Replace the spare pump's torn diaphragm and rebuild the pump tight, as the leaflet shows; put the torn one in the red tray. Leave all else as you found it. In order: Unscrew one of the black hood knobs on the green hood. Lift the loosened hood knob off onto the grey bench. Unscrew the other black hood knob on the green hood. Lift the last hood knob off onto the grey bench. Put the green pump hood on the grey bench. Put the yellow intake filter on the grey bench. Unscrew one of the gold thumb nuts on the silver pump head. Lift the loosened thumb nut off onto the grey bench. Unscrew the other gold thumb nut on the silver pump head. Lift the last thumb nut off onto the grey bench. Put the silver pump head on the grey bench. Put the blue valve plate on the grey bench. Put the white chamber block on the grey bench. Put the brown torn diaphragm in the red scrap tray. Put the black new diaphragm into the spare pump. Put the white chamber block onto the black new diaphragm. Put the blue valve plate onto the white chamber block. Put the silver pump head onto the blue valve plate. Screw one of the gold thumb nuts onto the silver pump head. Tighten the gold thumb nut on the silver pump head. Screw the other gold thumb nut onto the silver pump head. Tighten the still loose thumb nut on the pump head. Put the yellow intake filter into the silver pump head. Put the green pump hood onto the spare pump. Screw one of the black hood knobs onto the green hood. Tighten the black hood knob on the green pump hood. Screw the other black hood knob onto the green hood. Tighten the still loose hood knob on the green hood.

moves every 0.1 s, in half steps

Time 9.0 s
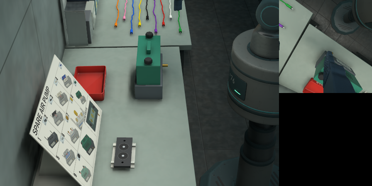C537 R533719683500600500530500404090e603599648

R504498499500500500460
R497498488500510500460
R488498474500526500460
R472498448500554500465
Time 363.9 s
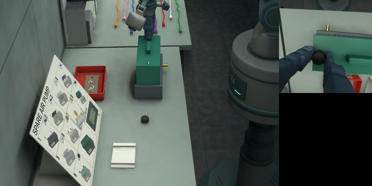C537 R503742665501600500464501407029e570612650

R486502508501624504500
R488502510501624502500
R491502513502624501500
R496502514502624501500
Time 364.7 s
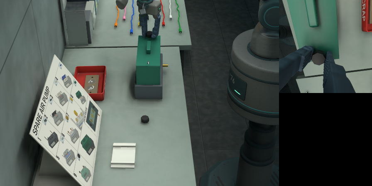C537 R501742670500600499415500553029e569613653

R514502511502624499500
R517502508502622499500
R516502504502612499500
R513502500502572499500
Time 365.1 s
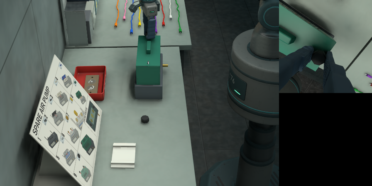C537 R503742672499600500484500599029e571612653

hold
hold
hold
R504502499502502499512
hold
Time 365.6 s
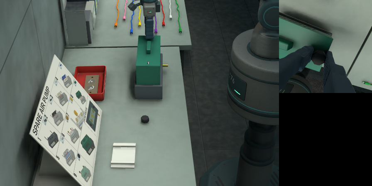C537 R503742672499600500497500600029e571612653

hold
hold
hold
hold
hold
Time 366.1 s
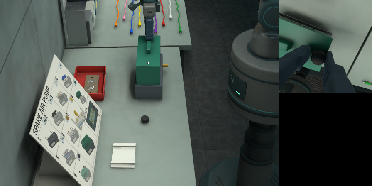C537 R503742672499600500497500600041e571612653

hold
R499498498500480500500
R494498502500448500500
R488498501500416500500
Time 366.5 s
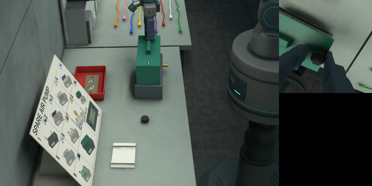C537 R503742672500600500481500598041e570612653

R484498496500394500500
R486498487500382500500
R489498482500376500500
R492496481500376500500
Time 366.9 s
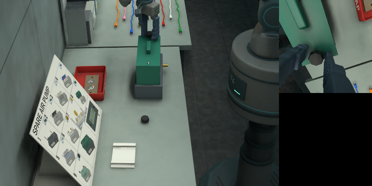C537 R499742670500600500415500553041e568614653

R498496480500376500500
R502498479500378500500
R506498477500378500500
R509496481498378501500
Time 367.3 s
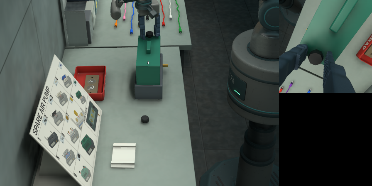C537 R499742666500600501405501468041e568613651

R514496483498376501500
R519496486498376501500
R521498488500378500500
R521498492500378500500
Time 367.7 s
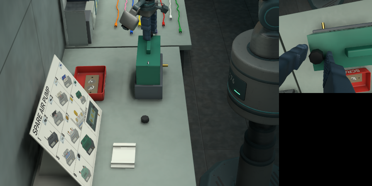C537 R502742664500600501465500406041e570612649

R524498495499378498500
R523496502499378498500
R523496506500376500500
R520498511500376500500
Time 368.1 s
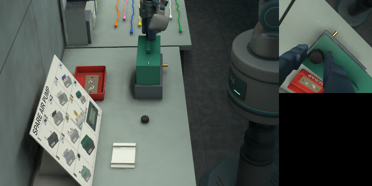C537 R506742664499600501551501414041e573610649

R517498514500378500500
R513498517499378498500
R509496518501376498500
R504496520502376499500
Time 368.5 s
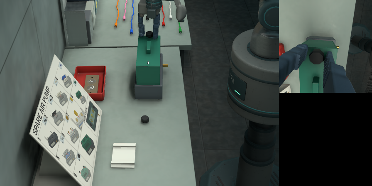C537 R508742667500600500599500485041e574610651

R499496519500376500500
R497498518500386500500
R496498514500400500500
R495498506502428499500
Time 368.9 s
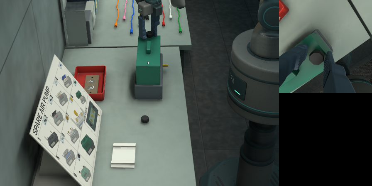C537 R507742671500600500579500562041e573611653

R495496497502466499500
R496498493501492502460
R498498494501500502500
hold
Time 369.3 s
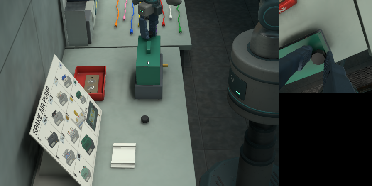C537 R506742671500600500568500573029e572611653

hold
R503498495500520500500
R506498492500552500500
R507498488500584500500
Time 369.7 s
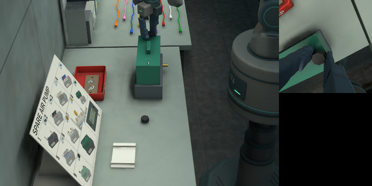C537 R507742671500600501579500562029e573611652

R506498484500608500500
R503498482501620502500
R501498481501624502500
R497498482501624502500
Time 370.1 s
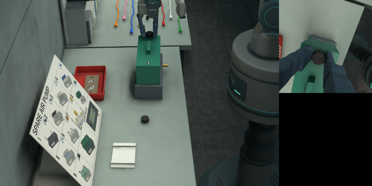C537 R507742668500600501599500485029e573610651

R495498483499624502500
R491498484499626502500
R488498487499626502500
R486498489499624502500
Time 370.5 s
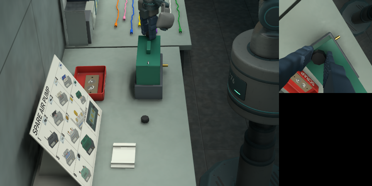C537 R506742665501600501550500414029e572611650

R486498494501624502500
R484498496501624504500
R485498500501624504500
R487498504501626504500
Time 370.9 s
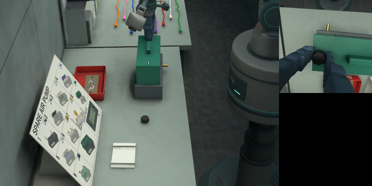C537 R503742665501600500466500406029e570612650

R488498508501626502500
R490498509502626501500
R493498512502624501500
R498498513502624501500
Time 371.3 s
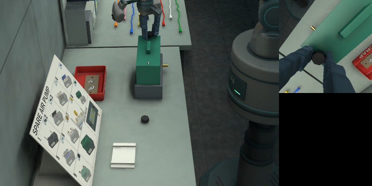C537 R500742667500600500405500468029e569613651

R500498515502626501500
R504498513502626501500
R508498512502626501500
R511498509502624499500
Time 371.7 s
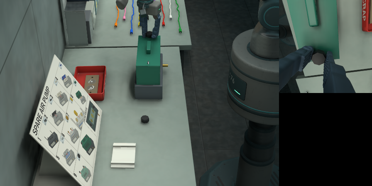C537 R501742670500600500415500553029e569613653

R513498509502624499500
R514498504502618499500
R513498502502604499500
R510498499502572499500
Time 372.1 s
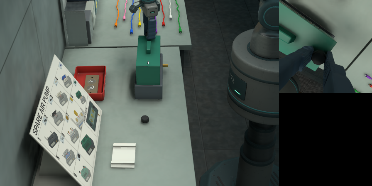C537 R503742672500600500481500598029e570612653

R506498498502536499500
hold
hold
R501498498502500499512
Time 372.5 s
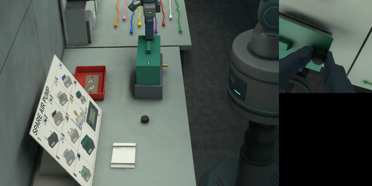C537 R504742672500600500497500600029e571612653

hold
hold
hold
R501498498500496500500
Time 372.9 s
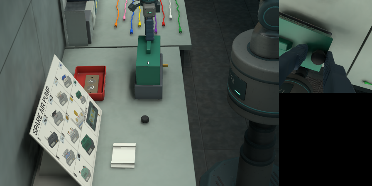C537 R504742672500600501497499600041e571612653

R496498499500466500500
R490498503500432500500
R485498498500404500500
R486496494500386500500
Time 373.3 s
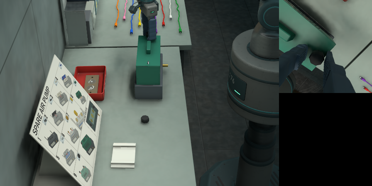C537 R501742672500600500456500590041e569613653

R489496484500378500500
R491496482500376500500
R494498481500378500500
R498498480498378501500
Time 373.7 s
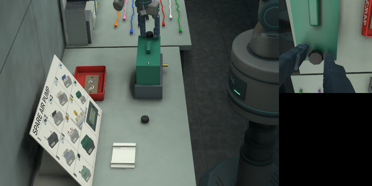C537 R499742669500600501403500523041e568614652

R504498478498376501500
R508496479498376501500
R513496480500378500500
R516496483500378500500
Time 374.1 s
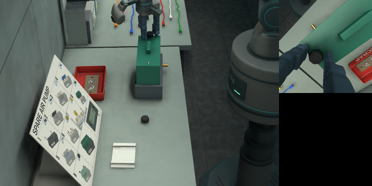C537 R500742665500600501421500439041e569613650

R519498486500378500500
R521498492498378501500
R524498495500376500500
R525496499499376498500
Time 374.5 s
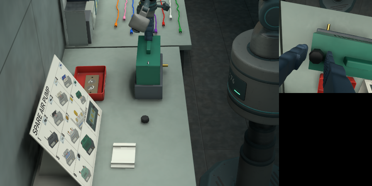C537 R503742663499600501497501400041e571611649

R523496502499376498500
R521496508499378498500
R518498513500378500500
R515498514500378500500
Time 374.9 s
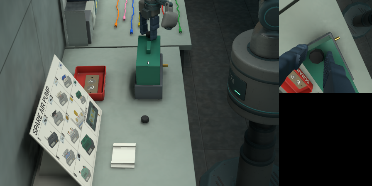C537 R507742665499600500576501435041e574610650

R511498518500376500500
R506496519502376499500
R502496520502376499500
R499498517502380499500
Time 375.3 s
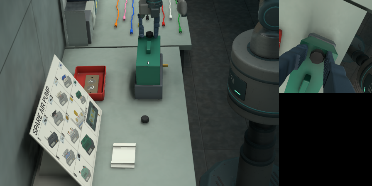C537 R508742669499600500598500518041e574610652

R496498516500394500500
R495498510500412500500
R494498502502448499500
R494498495502480499460
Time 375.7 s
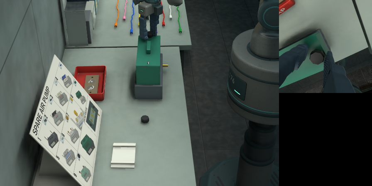C537 R507742671500600500569500572041e573611653

R498496492
hold
hold
hold
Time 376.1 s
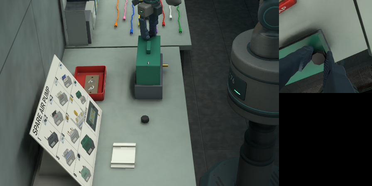C537 R506742671500600501568499573029e572611652

R501496498
R501496498501506502500
R505496494501536502500
R505496490499568502500
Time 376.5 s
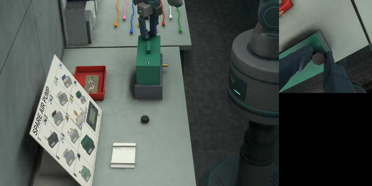C537 R507742671500600501579499561029e572611652

R506496486499598502500
R506496484501614502500
R503496482501622502500
R499496482499624502500
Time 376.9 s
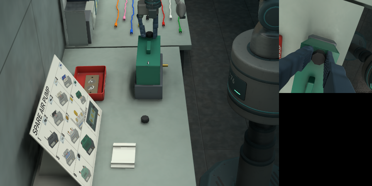C537 R507742668500600501599500485029e573610651

R495496483499626502500
R493496483499626502500
R490496486499624502500
R488496489501624502500
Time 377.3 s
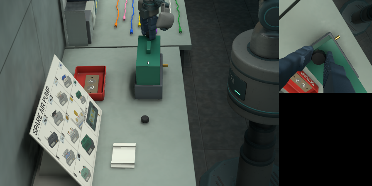C537 R506742665501600500550500414029e572611650

R485496492501624504500
R484496496501624504500
R485496498501624504500
R486496502501624502500
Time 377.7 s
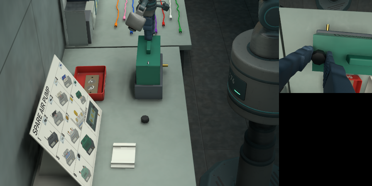C537 R502742665501600500465500406029e570612650

R487496506502624501500
R490496509502624501500
R493496510502624501500
R495496512502624501500
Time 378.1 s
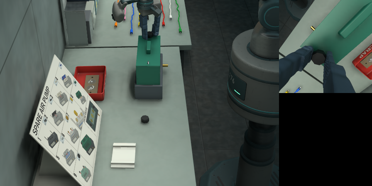C537 R500742667500600500405500469029e569613651

R500496513502624501500
R502496514502624501500
R506496513502624501500
R510496512502624501500
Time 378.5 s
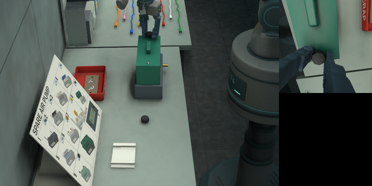C537 R501742670500600500416500554029e569613653

R511496509502624499500
R514496506502622499500
R513496502502608499500
R513496500502588499500
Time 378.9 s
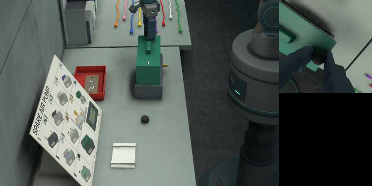C537 R503742672500600500481500598029e570612653

R508496498502552499500
R503496497502520499500
hold
hold
R501496498502500499512
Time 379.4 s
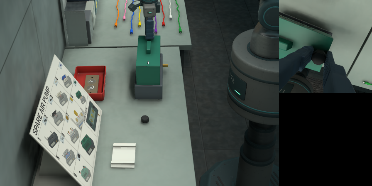C537 R504742672500600500497500600029e571612653

hold
hold
hold
R501496496500496500500
